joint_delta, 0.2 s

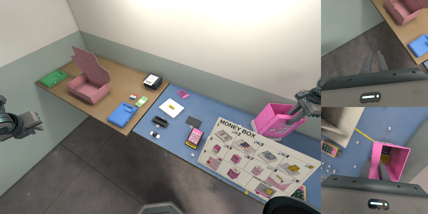R joints 61 76 -83 67 -88 68 -88, 495 -733 205, 0 1 -100, 98 -21 -1, 25. L joints 46 80 -66 127 -137 74 85, 515 503 291, 43 26 -87, 51 -86 0, 20. Torso joints 915. Base. Camera 130 -9 854, 63 -6 -78, -10 -99 0

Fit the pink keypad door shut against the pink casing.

R496491499490496494494491 L500500500500500499500500 B500500500
